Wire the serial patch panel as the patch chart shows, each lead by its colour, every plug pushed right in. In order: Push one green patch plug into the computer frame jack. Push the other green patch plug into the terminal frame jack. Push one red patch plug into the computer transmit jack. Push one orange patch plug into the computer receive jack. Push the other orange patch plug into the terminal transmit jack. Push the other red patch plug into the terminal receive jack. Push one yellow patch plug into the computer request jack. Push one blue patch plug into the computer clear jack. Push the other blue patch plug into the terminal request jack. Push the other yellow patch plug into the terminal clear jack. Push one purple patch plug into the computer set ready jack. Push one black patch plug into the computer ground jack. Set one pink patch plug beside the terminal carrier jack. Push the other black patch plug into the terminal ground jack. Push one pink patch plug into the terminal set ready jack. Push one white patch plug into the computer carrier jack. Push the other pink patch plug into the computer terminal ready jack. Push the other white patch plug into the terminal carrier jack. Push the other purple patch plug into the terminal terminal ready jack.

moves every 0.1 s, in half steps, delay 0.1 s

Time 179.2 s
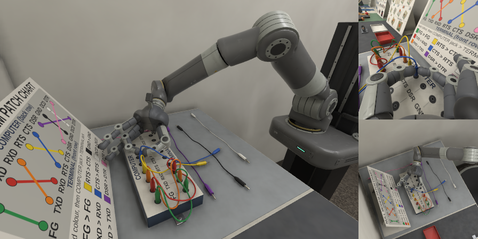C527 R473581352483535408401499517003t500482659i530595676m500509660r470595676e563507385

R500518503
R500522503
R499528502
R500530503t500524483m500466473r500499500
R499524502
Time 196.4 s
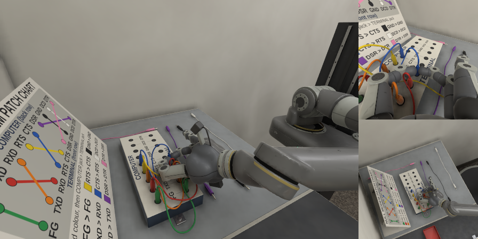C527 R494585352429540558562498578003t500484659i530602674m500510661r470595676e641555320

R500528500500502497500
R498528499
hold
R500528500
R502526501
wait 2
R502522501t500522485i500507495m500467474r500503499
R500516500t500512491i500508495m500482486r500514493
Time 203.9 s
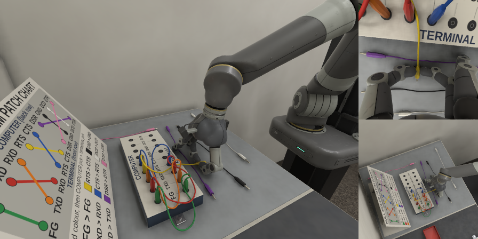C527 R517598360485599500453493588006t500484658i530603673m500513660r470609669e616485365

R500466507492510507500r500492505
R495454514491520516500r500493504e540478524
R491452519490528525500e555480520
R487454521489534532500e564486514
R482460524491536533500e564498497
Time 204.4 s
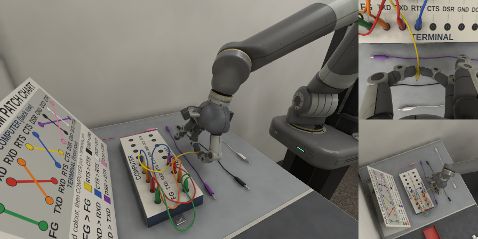C527 R515588362473596497466494594006t500484658i530603673m500513660r470598675e624481370

R478464524492536534500
R473470520496536536500
R469472519500538537500
R467476515502538538500
R463480510505536538500e533582403
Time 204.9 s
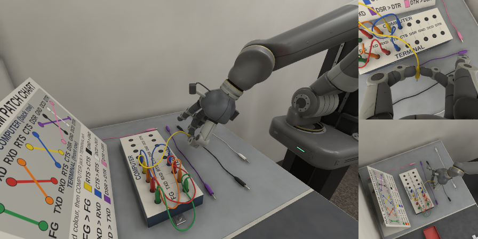C527 R508578369443582506503495600006t500484658i530603673m500513660r470597676e640486361

R461484506507534535500e519592405
R460490501508534533500e508608404
R463494493509530529500e503622408
R465496487510528527500e494628419
R466500485510526524500e488630432
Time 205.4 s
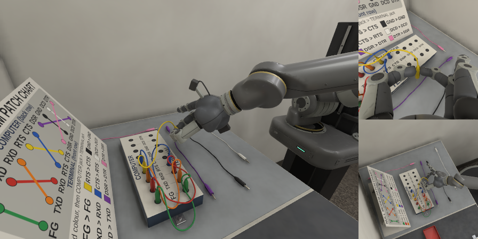C527 R498573371427561529534496594006t500484658i530603673m500513660r470597676e644513335

R468506476511526523500e481634441
R471512469514526522500e474632454
R474520468511522518500t500506497m500490495e474620468
R479530477506512512500e476588482
R485532487e483548493
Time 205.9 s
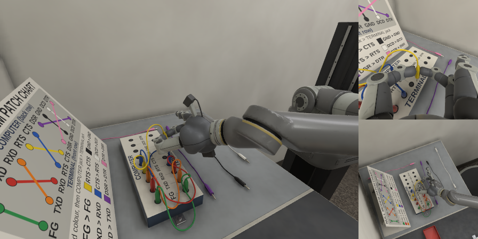C527 R489574364426541554557496582006t500484658i530603673m500513660r470597676e638548321

R492518494e494516498
R498504499
hold
hold
hold
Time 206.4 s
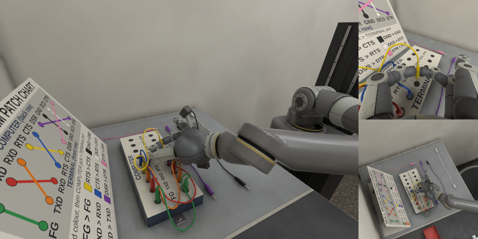C527 R487579362426537557560497580006t500484658i530603673m500513659r470597676e636555320

hold
hold
R503508500
R504516498
R503514500
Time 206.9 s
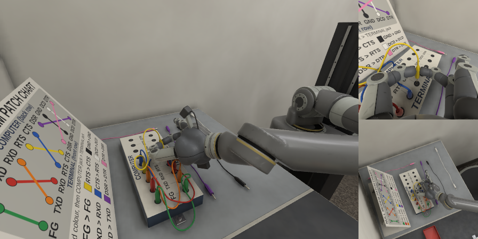C527 R487580362426537557560497580006t500484658i530603673m500513659r470597676e637555320

R499512502
R500510500
hold
R504504495
R504504495
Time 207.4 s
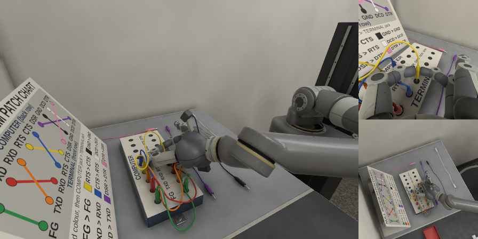C527 R487582362426538556560498580006t500484658i530603673m500513659r470597676e637556320

R506502495
R506502495m500493497
R506502495m500492496
R506504495t500506497
hold
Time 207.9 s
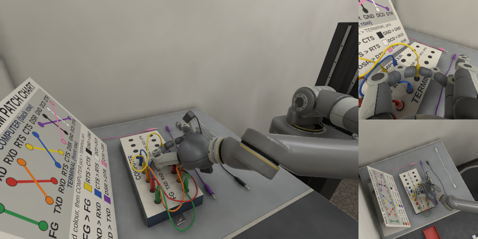C527 R489582361426538556560498580003t500484657i530603673m500511659r470597676e638556320

hold
hold
hold
R505506496
R508508496
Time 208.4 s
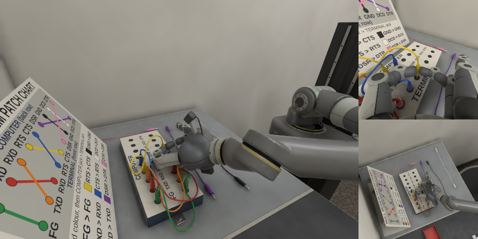C527 R489582360426537556560498580004t500484658i530603673m500511659r470597676e639557320

R505508496
R502508497
hold
R501506498
hold
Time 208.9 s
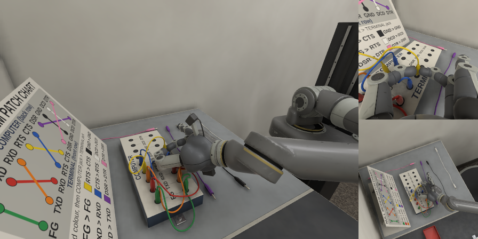C527 R490583360426537557560498580004t500484658i530603673m500512660r470597676e640558320

hold
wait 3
Rt500509495i500506496m500487493r500501499
Rt500515491i500508495m500478486r500504498
Rm500477485r500505497
Rt500516490i500507495r500505497
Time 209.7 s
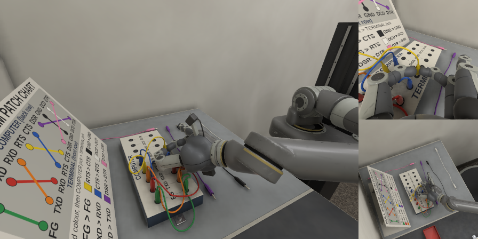C527 R490583360426537556560498580004t500484658i530605672m500511660r470597675e640558320

Ri500504497m500476484
R501504498t500517489m500475483
R501508498m500474482
R501510498t500518489
R501514498t500519488m500473481
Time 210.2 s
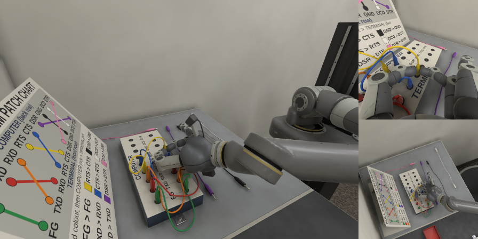C527 R490584360426537556560498580003t500485658i530608670m500511660r470602673e640558320

R501516498
R500520500t500519487i500503498m500471479r500499501
R500524500
R500528500501500498500t500520486i500502498m500470478r500498501
R502524501
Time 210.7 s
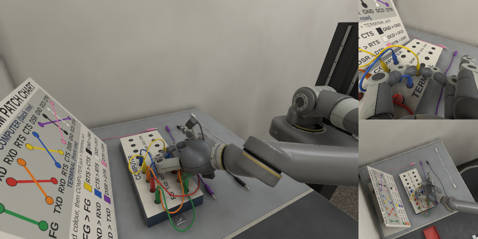C527 R490586360426537556560498580003t500485658i530610669m500511660r470602673e640559320

R502526501t500521486m500469477r500497501
R503528502
R502528501t500522485i500504497m500468475r500498501
R500528497
Rt500523484i500504497m500467474r500498501
R502528501
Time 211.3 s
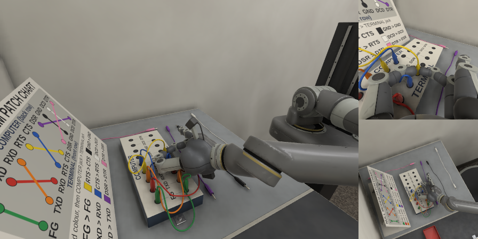C527 R490586360426538556560499580003t500485658i530604673m500512660r470598675e640559320

Rm500466473r500498501
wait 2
R502522501t500521485i500503498m500468476r500501499
R502516501t500511492i500514491m500482488r500513493
R502512501t500499498i500521485m500500497r500523486
R502508501t500495500i500519486m500507500r500521487
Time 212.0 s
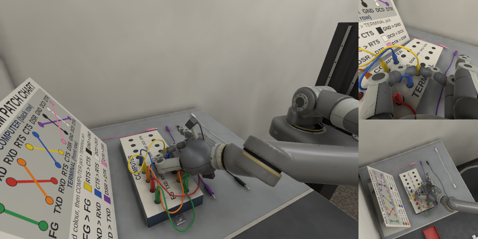C527 R490586360426538556560498580003t500485659i530606671m500511660r470602672e640559320

R500506500t500494500i500510492m500508500r500516489
R500502500t500495500i500505496m500508501r500510492
R505492496t500496500i500505496m500503501
R511478495
R513458512501492498500t500498500i500504496m500499500r500503497
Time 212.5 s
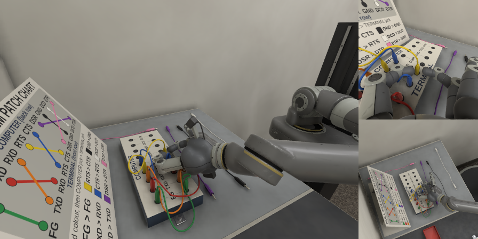C527 R491585359427538556560498580017t500479658i530622660m500519660r470622659e640558320

R514448532498486493500
R509462539494480491500e517402520
R502482534495476489500t500501500e508402526
R500490530495476489500t500502500e501392536
R499492529494476488500e493382547
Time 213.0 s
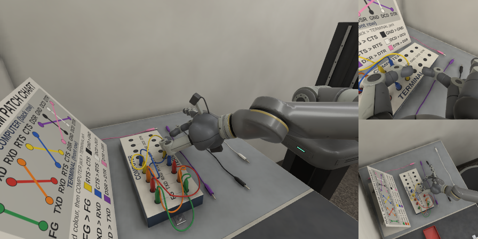C527 R493576367421546542545496589018t500477658i530624657m500518660r470622659e645537324

R498494526494478488500e486382557
R500496524497478488500e479384566
R499498522497478488500t500501500e475388576
R499496522495480489500
R499496522498478489500
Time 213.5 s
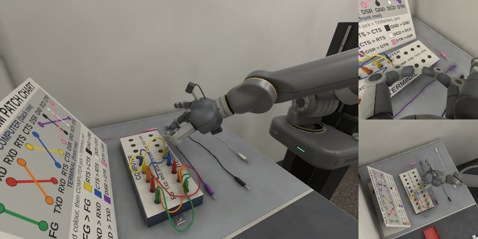C527 R493575372420555524526496596016t500479658i530624657m500518660r470622659e640505341

R499498522499478487500
R496498522498478486500e462422606
R497498520498476486500m500501500e464432607
R498498526499472484500e462440613
R497498528500468483500e460450617
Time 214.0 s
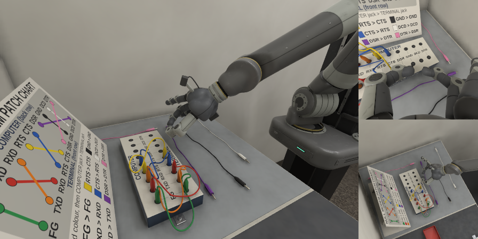C527 R492574379425566504501495600016t500479658i530624657m500519660r470622659e631481370

R496498529501466481500e461464605
R496498532505462479500e463480577
R495498534506460478500t500499500e463494540
R497498535506458478500e459504505
R496500532508460479500e454514479
